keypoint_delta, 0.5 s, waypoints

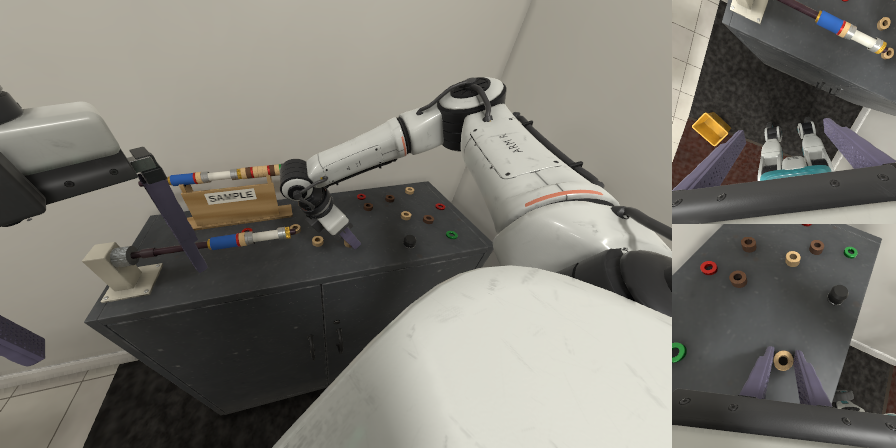R 41 439 451, 44 86 27, 51 0 -86, 33. L -214 206 129, 0 100 0, 72 0 70, 128. Head -44 40. Camera 455, 0 65 76, 100 0 0

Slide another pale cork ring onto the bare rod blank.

R504478505503509460468509516 L500500500 E500500
